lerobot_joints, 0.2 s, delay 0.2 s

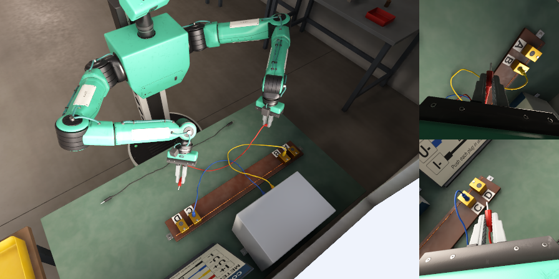R joints 108 30 -111 108 66 -94 -60, 635 -193 145, 47 -44 -76, -68 -73 1, 12. L joints 110 51 -106 102 96 -78 -19, 622 271 163, 18 -4 -98, 92 35 15, 12. Torso joints 538. Base. Camera 1062 -357 1088, -46 32 -83, 56 83 1
{"right_j1.pos": 108.0, "right_j2.pos": 30.5, "right_j3.pos": -111.0, "right_j4.pos": 107.6, "right_j5.pos": 66.1, "right_j6.pos": -94.1, "right_j7.pos": -60.5, "right_grip.pos": 11, "left_j1.pos": 110.1, "left_j2.pos": 50.6, "left_j3.pos": -106.2, "left_j4.pos": 102.0, "left_j5.pos": 95.8, "left_j6.pos": -78.3, "left_j7.pos": -19.4, "left_grip.pos": 11, "t1.pos": 538.3, "forward.pos": 0.0, "left.pos": 0.0, "turn_left.pos": 0.0}

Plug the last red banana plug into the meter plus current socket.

{"right_j1.pos": 105.3, "right_j2.pos": 21.9, "right_j3.pos": -108.8, "right_j4.pos": 98.1, "right_j5.pos": 62.8, "right_j6.pos": -85.0, "right_j7.pos": -72.8, "right_grip.pos": 0, "left_j1.pos": 105.8, "left_j2.pos": 56.1, "left_j3.pos": -103.0, "left_j4.pos": 94.6, "left_j5.pos": 101.1, "left_j6.pos": -66.3, "left_j7.pos": -26.2, "left_grip.pos": 0, "t1.pos": 538.3, "forward.pos": -0.1, "left.pos": 0.1, "turn_left.pos": 0.0}
